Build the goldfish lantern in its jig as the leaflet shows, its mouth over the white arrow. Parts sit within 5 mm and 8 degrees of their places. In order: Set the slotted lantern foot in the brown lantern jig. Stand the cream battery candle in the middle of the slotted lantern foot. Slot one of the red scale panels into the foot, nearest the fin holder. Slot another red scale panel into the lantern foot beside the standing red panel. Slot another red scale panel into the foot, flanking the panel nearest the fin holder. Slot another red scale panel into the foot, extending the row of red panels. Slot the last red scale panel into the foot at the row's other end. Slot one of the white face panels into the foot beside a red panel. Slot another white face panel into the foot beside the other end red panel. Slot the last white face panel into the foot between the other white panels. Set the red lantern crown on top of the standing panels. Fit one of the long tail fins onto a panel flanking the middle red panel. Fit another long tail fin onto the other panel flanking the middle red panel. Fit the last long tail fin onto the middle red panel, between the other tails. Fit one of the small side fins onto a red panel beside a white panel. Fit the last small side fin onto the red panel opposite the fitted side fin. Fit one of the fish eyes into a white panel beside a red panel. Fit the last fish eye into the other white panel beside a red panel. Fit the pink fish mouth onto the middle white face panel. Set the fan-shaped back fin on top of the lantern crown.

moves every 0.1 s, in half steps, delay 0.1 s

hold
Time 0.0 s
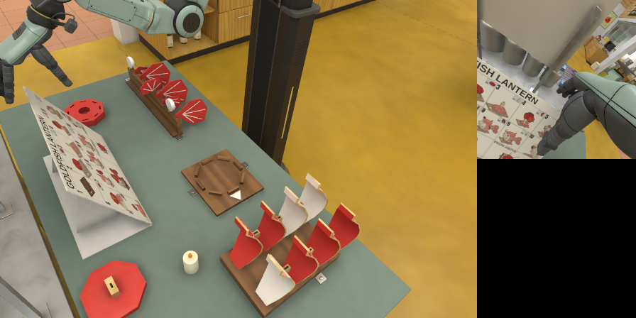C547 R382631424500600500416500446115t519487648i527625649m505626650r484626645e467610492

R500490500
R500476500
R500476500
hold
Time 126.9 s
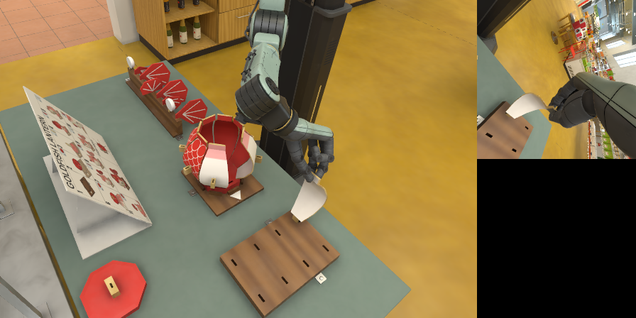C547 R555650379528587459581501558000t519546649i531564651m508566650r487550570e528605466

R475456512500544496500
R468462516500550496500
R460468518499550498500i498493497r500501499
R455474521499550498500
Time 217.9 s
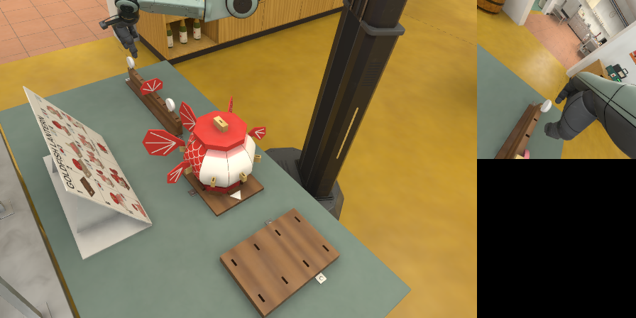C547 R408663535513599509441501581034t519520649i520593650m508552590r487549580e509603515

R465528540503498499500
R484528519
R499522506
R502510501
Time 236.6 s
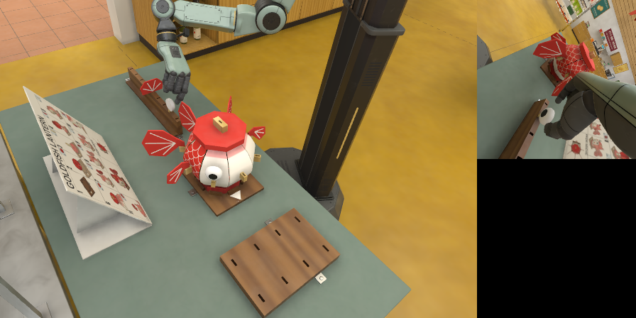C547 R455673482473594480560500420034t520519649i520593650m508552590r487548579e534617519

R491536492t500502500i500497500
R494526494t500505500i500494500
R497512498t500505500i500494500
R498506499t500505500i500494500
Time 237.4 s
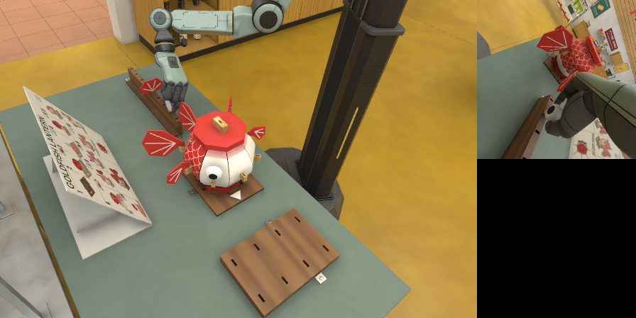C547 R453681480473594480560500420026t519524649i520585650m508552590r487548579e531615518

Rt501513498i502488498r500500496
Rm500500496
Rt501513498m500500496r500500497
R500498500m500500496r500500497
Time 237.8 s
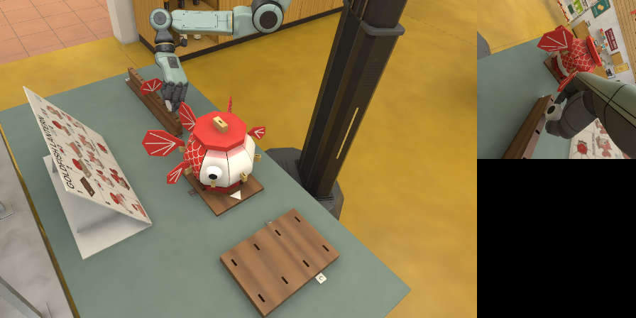C547 R453681480473594480560500420024t519525649i520584650m508552584r487548575e531615518

R500488500m500500496r500500497
R500474500m500500496r500501497
R503466499498500499500
R508462495498502499500m500500497r500501497
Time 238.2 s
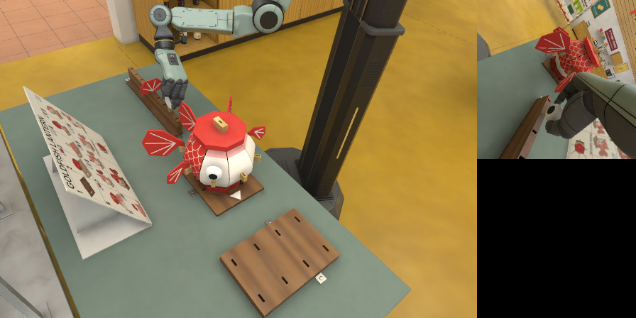C547 R453676480473594479560500420024t519525649i520585650m508552579r487549571e532616518

R529452487498506499500
R550444478498512499500m500501498r500501498
R567442470498518499500
R576446461498522499500m500501499r500502499
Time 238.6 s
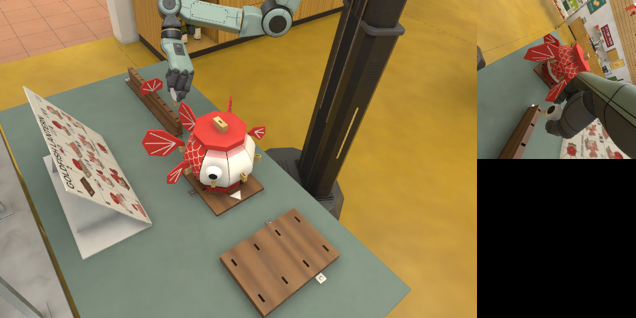C547 R460666477472594481555499416024t519525649i520585650m508553577r487550569e539618518

R582456451498526499500
R584464445500530500500
R585466443503530499500
R585468439503530499500
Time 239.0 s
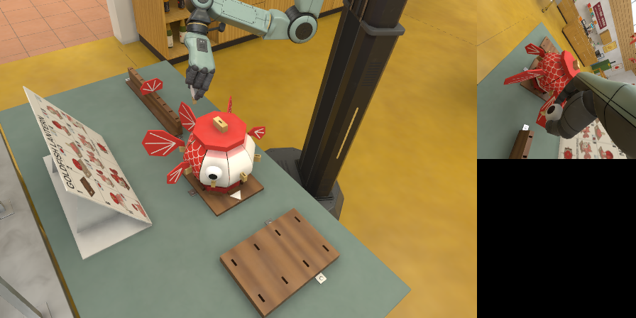C547 R480655465468594489533500406025t519525649i520585650m508554576r487552568e564623519

R580466438501528498500
R579464440499524497500
R578464439498520496500
R575466440498516496500
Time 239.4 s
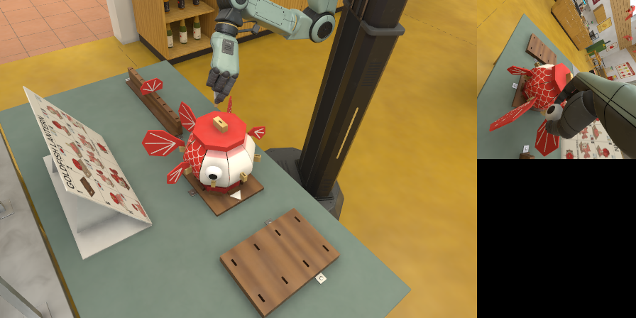C547 R498648451468595497514502401025t519525649i520585650m508554576r487552568e576623524

R571470442498514496500
R568474440498514496500
R564484438497514498500
R558496437497512498500
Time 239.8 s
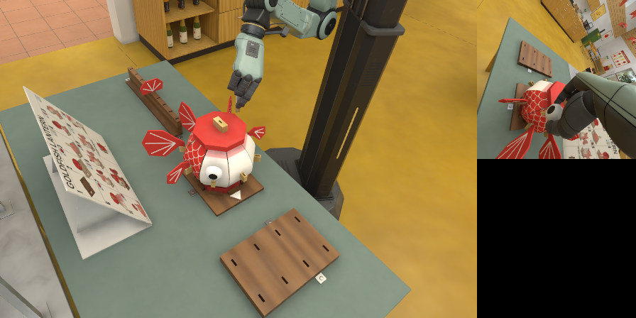C547 R513642438469595500503501400025t519525649i520585650m508554576r487552568e576623527

R555506437498512499500t502512498
R550524432499512502500
R545542427498512503500
R537556429497510505500
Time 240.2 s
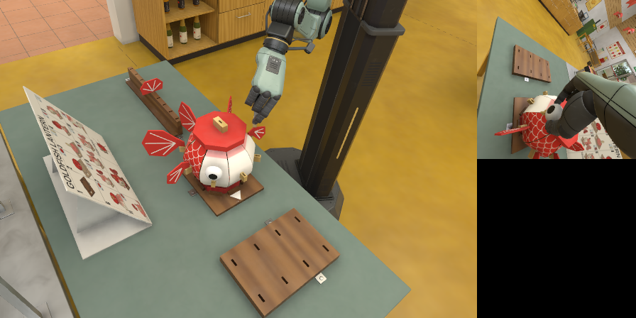C547 R523646425469595503494501400025t520525649i520585650m508554576r487552568e573623526

R525562438499508506500
R511554462500506504500
R500540484
R496522495
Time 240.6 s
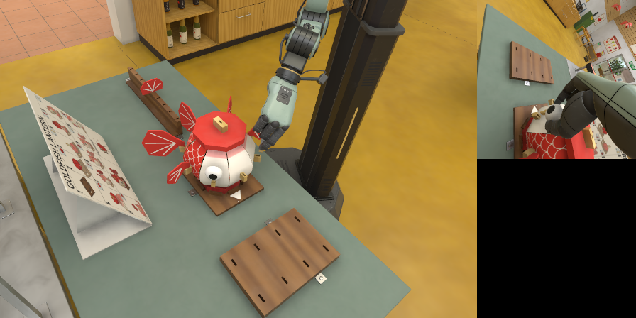C547 R528658414465594505488501401025t520525649i520585650m508554576r487552568e571623522

R496510500
hold
hold
hold
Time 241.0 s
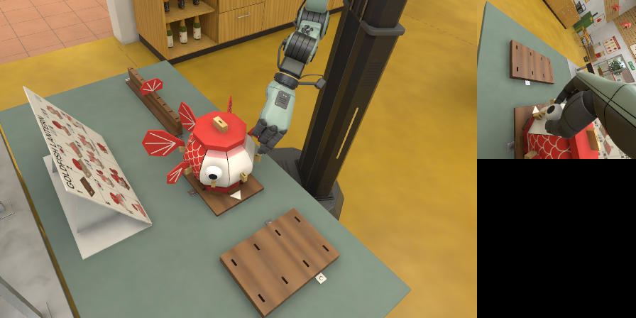C547 R527660414465594504488500401025t520525649i520585650m508554576r487552568e571623522

R495500501505500499500
R491500504513500498500
hold
R497502501503500499500
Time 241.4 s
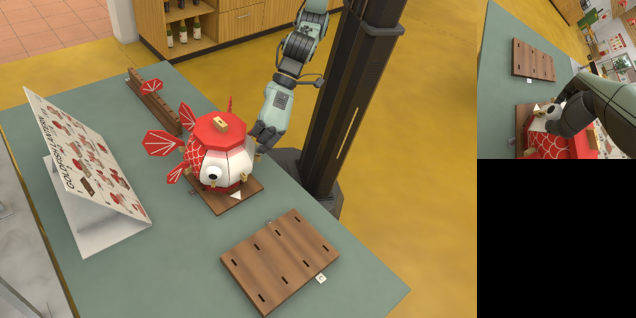C547 R526660414466594509488505401025t520525649i520585650m508554576r487552568e570623520

hold
R499502502
hold
hold
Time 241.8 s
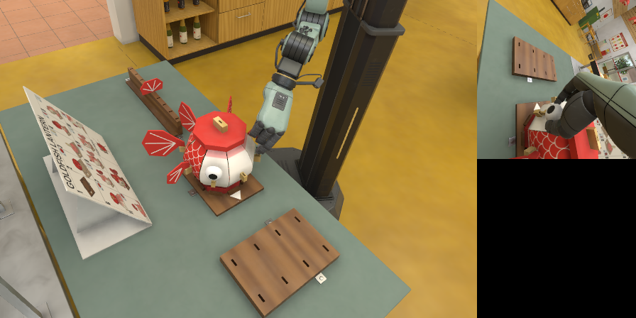C547 R526660415466594509488506401025t520525649i520585650m508554576r487552568e570623519

hold
hold
R498502499
R498506499
R500508500
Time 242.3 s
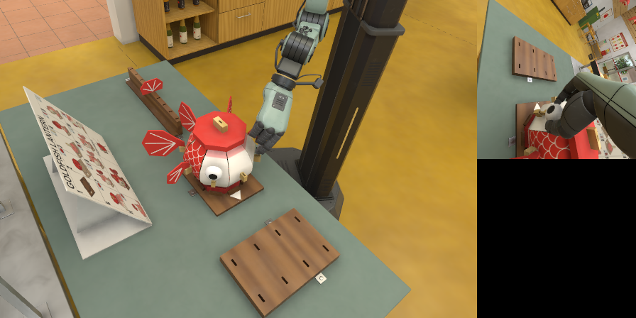C547 R526661415466594509488506401025t520525649i520585650m508554576r487552568e570623519

R502508501
R500506500
R500504500
R500502500
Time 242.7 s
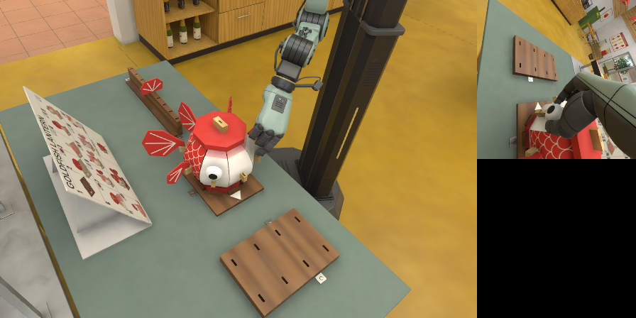C547 R526662415466594510488506401025t520525649i520585650m508554576r487552568e570623519

R500502500
hold
hold
hold
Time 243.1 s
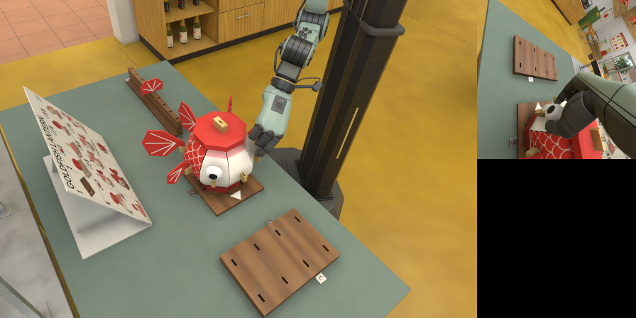C547 R526663414466594509488506401025t520525649i520585650m508554576r487552568e570623519

R500504500
R500510500
R500512500502500501500
R501512498
R501508498
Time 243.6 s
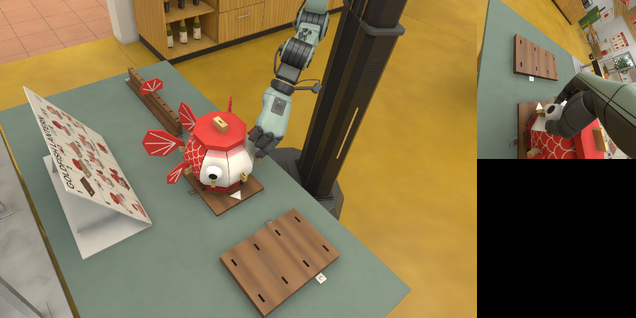C547 R526665414466593510488506401025t520525649i520585650m508554576r487552568e570623519

R500504500
hold
hold
R500500500
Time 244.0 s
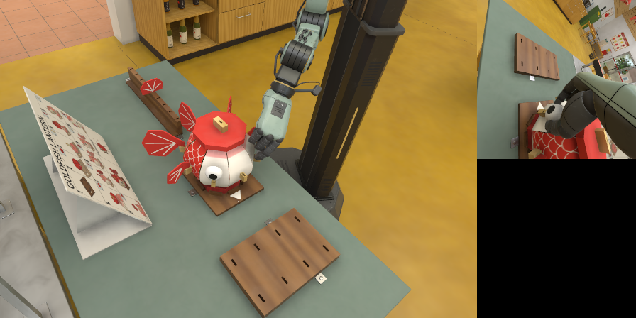C547 R526666414466593510488506401025t520525649i520585650m508554576r487552568e570623520

R499500497t500509498i501491498
R499498497t500503500i500497500
Rt500499500i500501500
hold
R500500500t500499500i500501500
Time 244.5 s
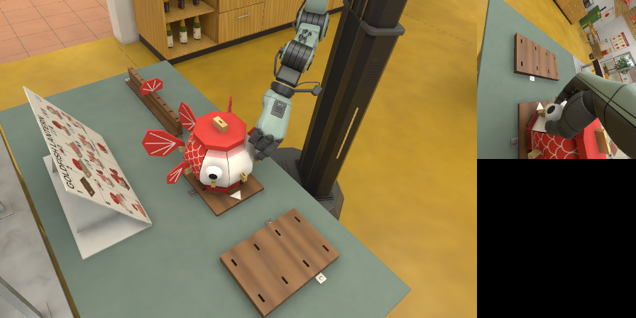C547 R526665414466593510488506401026t520524649i520586650m508554576r487552568e570623519

hold
Rt500497500i500503500
Rt500495500i500507500m500499504r500498503
Ri500506500m500499508r500499506
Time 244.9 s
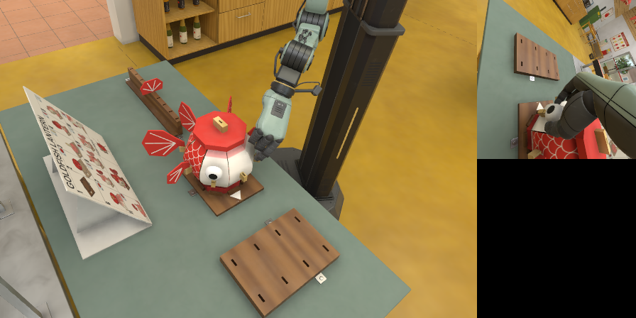C547 R526665414466593510488506401030t520521649i520588650m508554576r487552568e570623519

Rt500499500m500498509r500499506
Rm499500507r500499506
R505488499m499500505r500498505
R511470497t500501500i500499500m500501504r500498505
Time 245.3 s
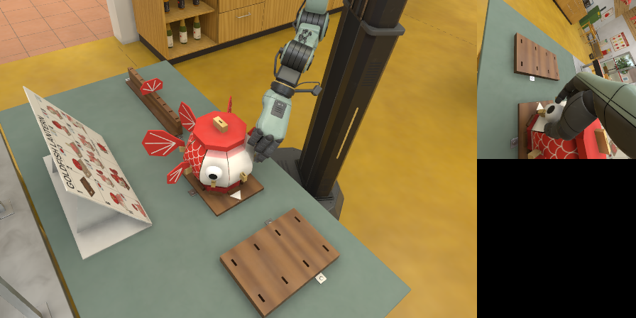C547 R526665414466593510488506401034t520519649i520593650m508552587r487550576e570623519

R510450499t500503499i500496499m500500502
R504438505501502498500t500507499i500493499m500500498r500500499
R489430523502510497500t500502500i500498500m500501500r500501500
R467430548501520494500t499498500i499502500m500500501r500500501
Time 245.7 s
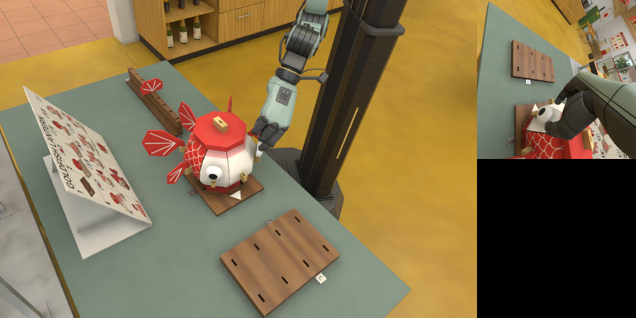C547 R527651416467594511485506401027t520524648i520588650m508552588r487549578e569623517

R451442567502530492500
R442460579503536490500t500498500
R436474585504538489500
R432486588503542488500
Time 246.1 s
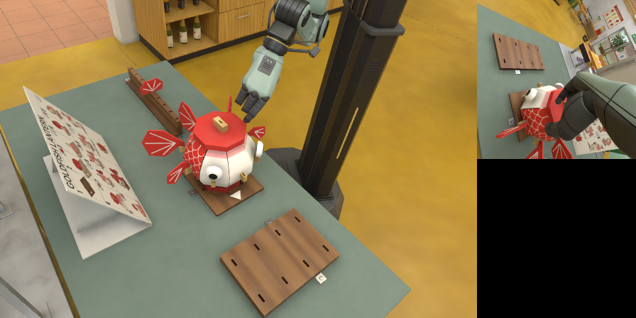C547 R517642430476596517465508407031t519521648i519591650m508552589r487548580e569623518

R429496586502544489500
R427502585502546489500
R425510584502550489500
R423516583500552488500
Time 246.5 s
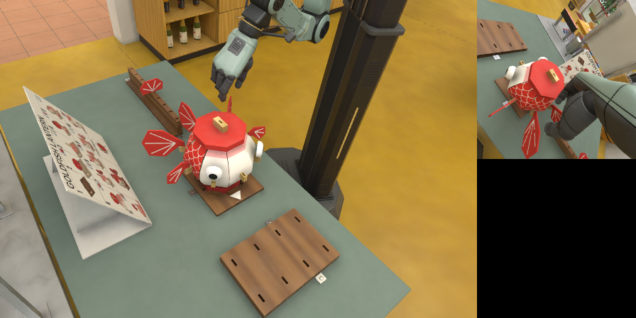C547 R502641449493597522437513423031t520521648i519591650m508552590r487548580e570623519

R422522582500552488500
R420524581499554490500
R423528580499554490500
R423530580497552489500
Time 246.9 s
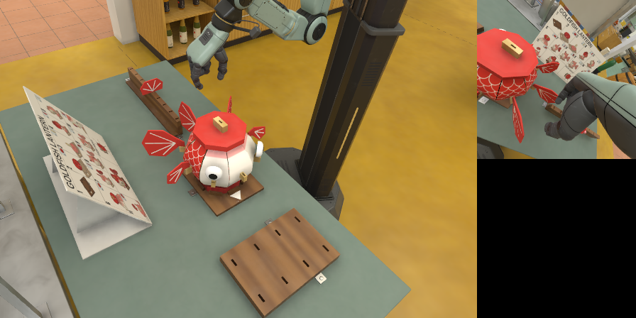C547 R486646466511597520414519453031t520521648i519591650m508552590r487548580e567623518

R420528581494552490500
R422526582494552490500
R422526584494550490500
R422524584493548491500
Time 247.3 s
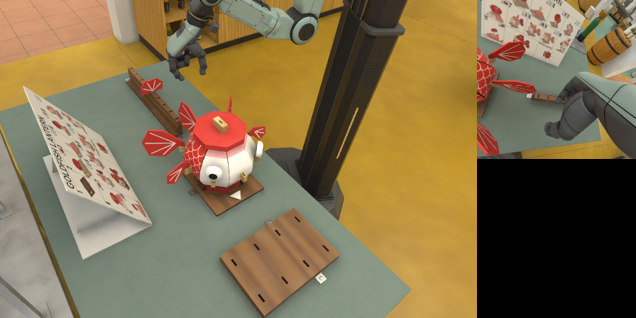C547 R470652483526596507404527488031t520521648i519591650m508552590r487548580e558623515

R424520585492546490500
R426518586491546492500
R428520587490546494500
R428524587490546494500
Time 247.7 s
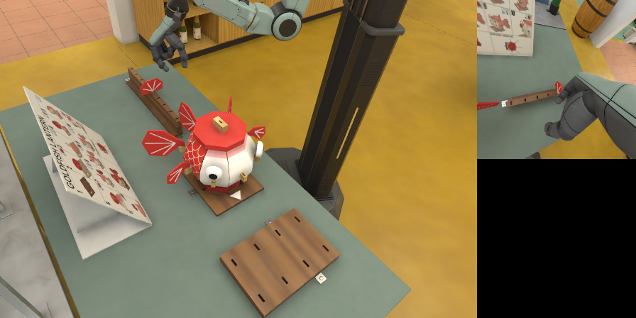C547 R454656501533594489408535518032t520521648i519591650m508552590r487548580e546620516

R429530586487548495500
R432538580486550496500
R436548574487552499500
R442558563487554502500
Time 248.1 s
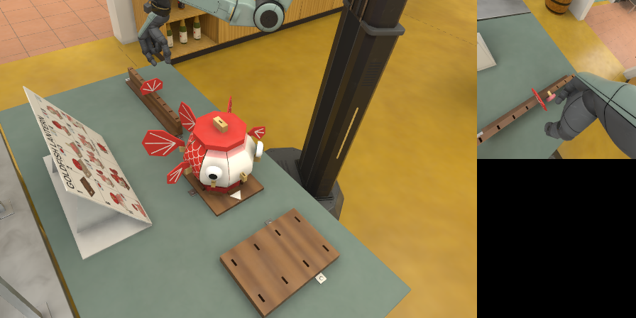C547 R438663518530589467422543545032t520521648i519591650m508552590r487548580e533616522

R453566549488552505500
R461570535491548507500
R476562516494534506500
R491546499498518503500
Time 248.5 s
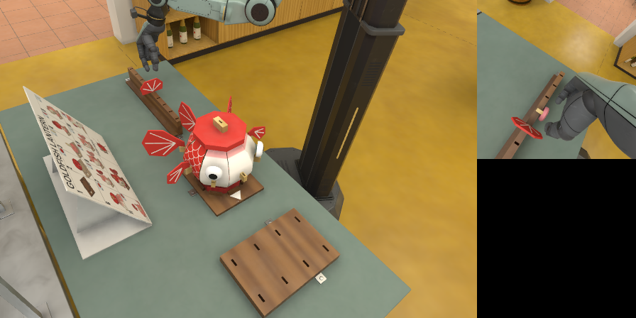C547 R428677527514586451442547566031t520521648i519591650m508552590r487548580e527613526

R498526492
R501512494
hold
hold
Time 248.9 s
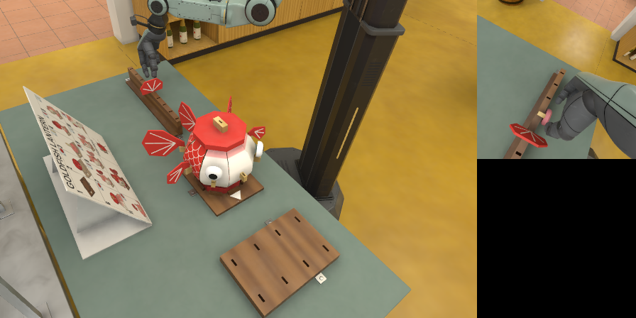C547 R427682526511586450444547569031t520521648i519591650m508552590r487548580e527613526

hold
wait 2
R498500499
hold
hold
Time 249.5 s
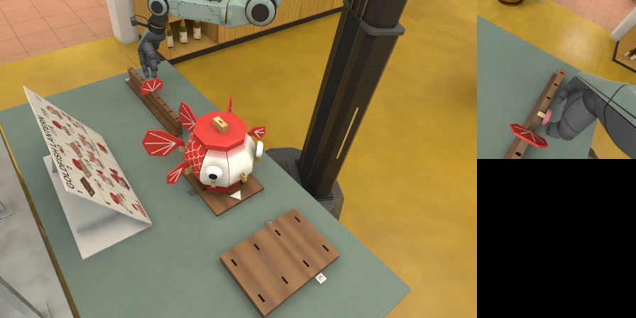C547 R427682525511586450444547569031t520521648i519591650m508552590r487548580e527613526

R500502500
R501512494
R504524486499500502500
R504532481
R504534481t500501500i501499500
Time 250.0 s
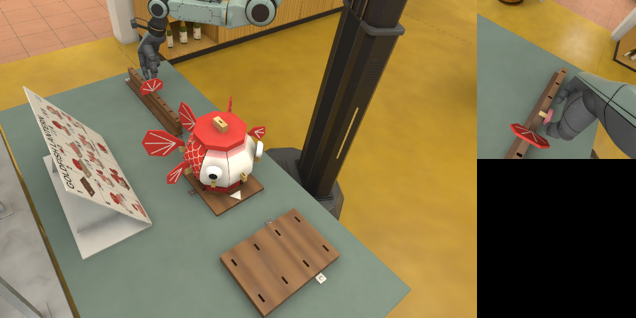C547 R427685524510586450444547568031t520521648i519591650m508552590r487548580e527614525

R504524486t500505500i501495500
R502514492i500496500
R502508497t500504500i500496500
R502504497t500503500i500496500
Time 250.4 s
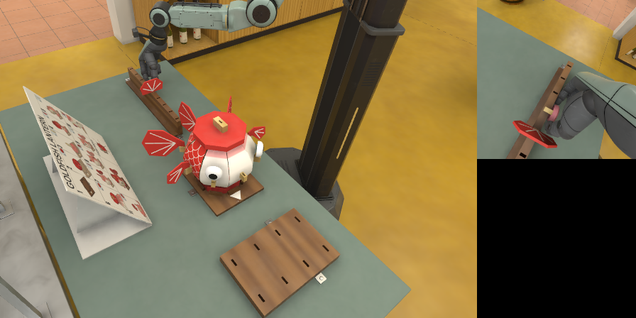C547 R428691521510586450444547568026t520525648i520588650m508552589r487548580e527614524

R501502498t500498500i500496500
R498502499t500499500i499500500
Rt500504500i500497500m500500499r500500499
R500500500t500510499i501492499m500500497r500500496
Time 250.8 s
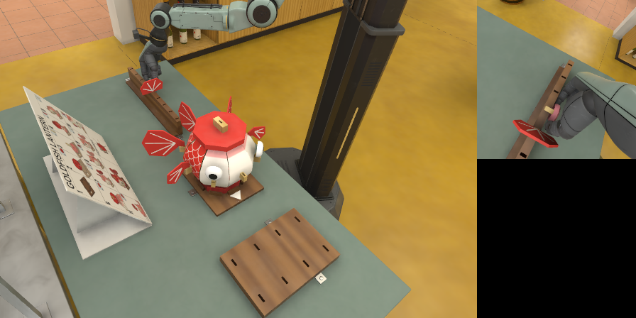C547 R428691521510586450444547568026t520524648i520586650m508552589r487548580e527614524

Rt500512498i501489498m500500496
Ri501490498m500500496r500500496
R500498500t500508499i501492499m500500496r500500497
R500486500t500505499i500495499m500500496r500500497
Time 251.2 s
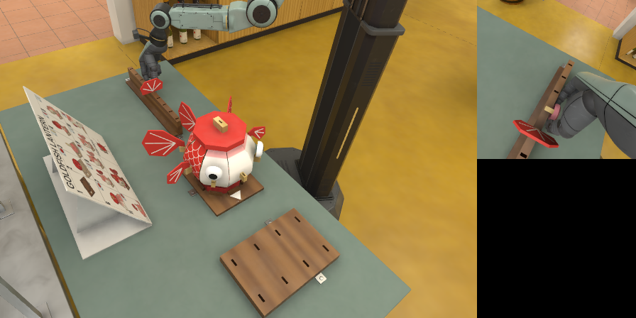C547 R428691520510586450444547568022t520527648i520584650m508552585r487548576e527614524

R500474500i501495499m500500496r500500497
R503464499r500501497
R504458500500498500500m500501498
R519444504500488500500t501506499i501494499r500502499
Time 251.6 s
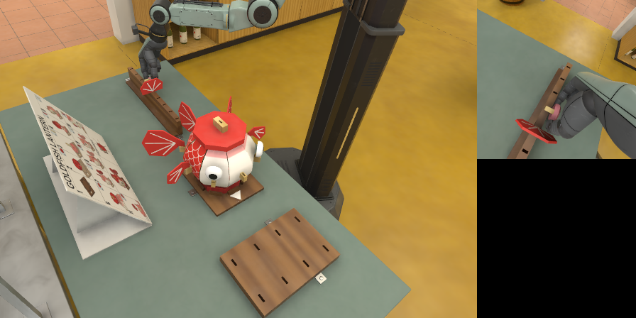C547 R428686521510586450444547569023t519526648i520585650m508552580r487549572e528614524

R539432509501476498500t501507499i501493499m500501499r500502499
R561440510504462498500t501508499i501492499m500501498r499501498
R576454510504452498500t501510499i501490498r499501498
R582468507503446499500t501511499i501489498m500500498r500501498
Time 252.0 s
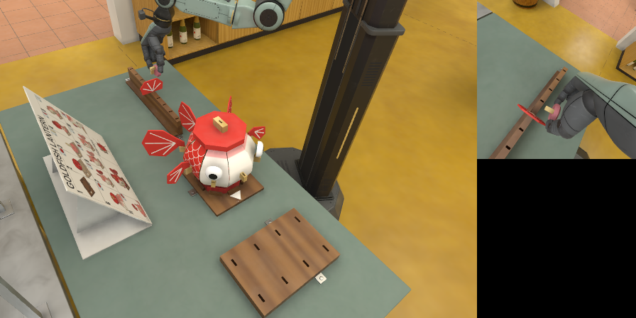C547 R436673522518587454433545559023t520526648i520585650m508554579r487551570e535617524

R580476506504444500500t501512498i501488497
R581484501504444500500m500500499
R579486496504444500500
R577488492504444500500
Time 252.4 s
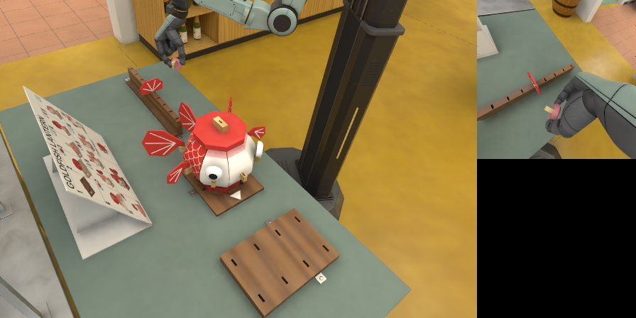C547 R455667524533589468414542530023t520527649i520584650m508554577r486552568e547621524

R574488485503444502500
R570488479503444502500
R567486472501446503500
R564484466501446503500
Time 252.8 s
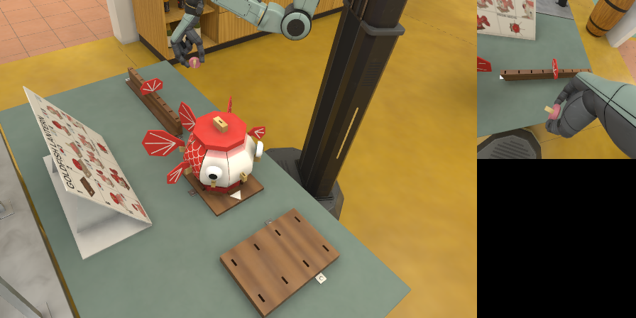C547 R473664521540591490409539489023t520527649i520584650m508554576r487552568e561623522

R560482457501444503500
R556482449500444504500
R555482442498446503500
R555480435498446503500
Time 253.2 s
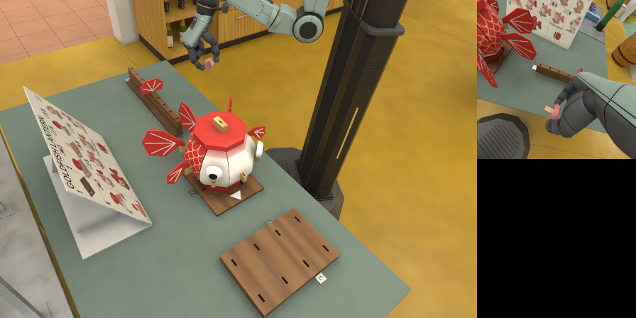C547 R485660514537593505417536457023t520527649i520584650m508554576r487552568e568623521

R552480428498444503500
R555484423497444501500
R556486417496446500500
R558490413497446501500
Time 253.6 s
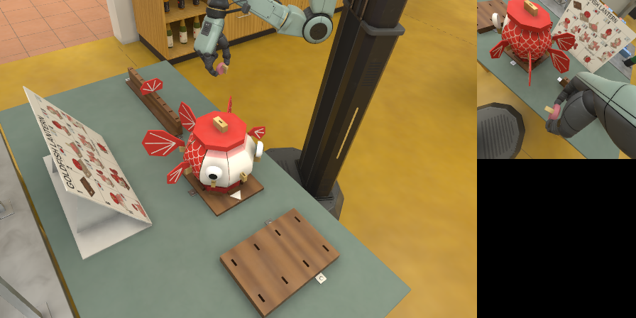C547 R498656497528594520444533424023t520527649i520584650m508554576r487552568e574623521

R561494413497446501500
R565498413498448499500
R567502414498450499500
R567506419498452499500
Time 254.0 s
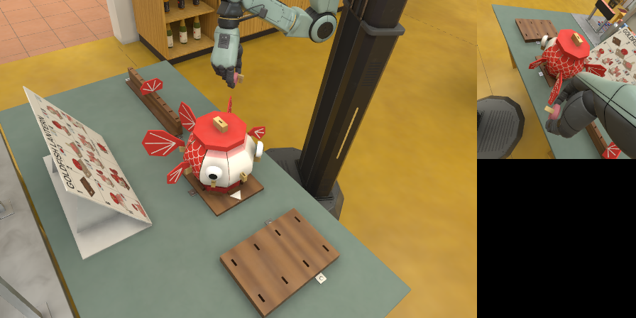C547 R509654481518594529474533409023t520527649i520584650m508554576r487552568e576623522

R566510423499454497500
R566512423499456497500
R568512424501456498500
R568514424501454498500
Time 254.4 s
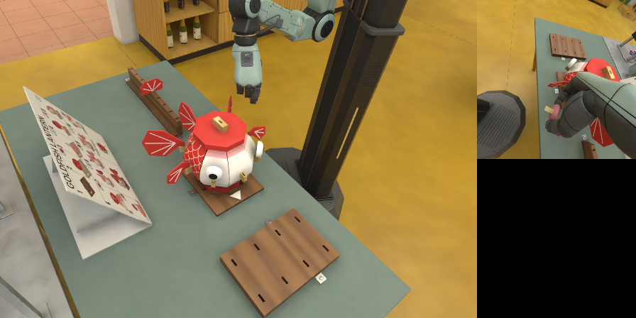C547 R523656464507593535507535407018t520530648i520581649m508554576r487552568e574623523

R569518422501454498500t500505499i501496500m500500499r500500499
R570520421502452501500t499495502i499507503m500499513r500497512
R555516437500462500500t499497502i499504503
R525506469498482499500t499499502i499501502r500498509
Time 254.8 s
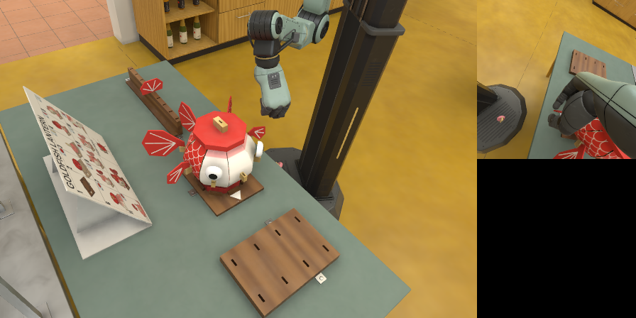C547 R538660447492592538539538416006t521538647i521574649m508553579r487550571e569623518

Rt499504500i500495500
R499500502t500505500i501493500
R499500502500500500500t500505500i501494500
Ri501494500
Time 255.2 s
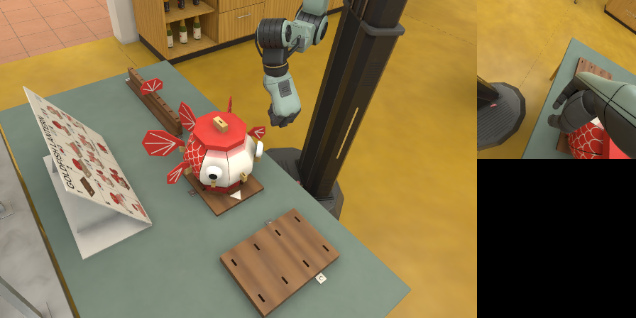C547 R541660444489592537546538420003t520540649i521572651m508553589r487548580e568623515

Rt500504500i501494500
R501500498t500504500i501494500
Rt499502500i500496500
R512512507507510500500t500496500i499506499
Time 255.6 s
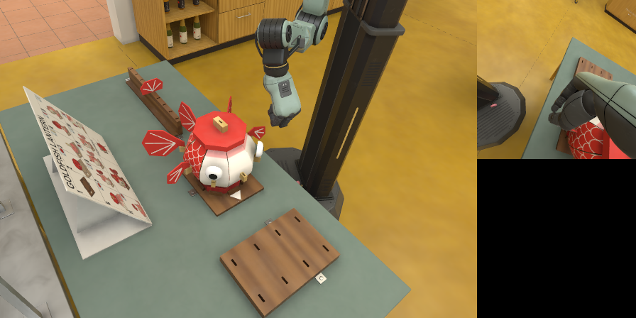C547 R541660443489592538546538420000t520545649i522565651m508553589r487548580e568623515

R529530517517524498500t500492500i498514501
R542544527524534498500t500490500i498515500
R548552533529540498500t500489500i499512499
R548554537530544501500t500489500i499509499
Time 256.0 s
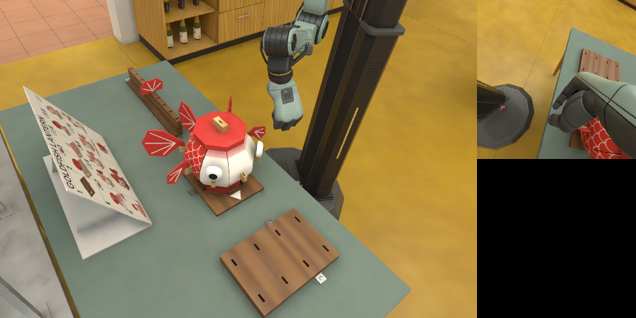C547 R547666447497587549533548418008t520537649i521576651m508553589r487548580e569623517

R547552539530546504500t500489500i499510499
R541552540529546506500t500489500i499510500
R538554541528546507500
R536552542527546509500i500504500
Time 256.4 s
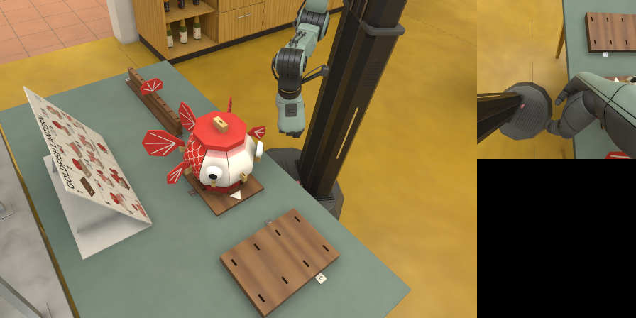C547 R558677457515573566504567426028t519524649i520589650m508553589r487548580e571623522

R533550543526544511500
R530550543526544511500
R527550544528546512500
R526550543527546514500
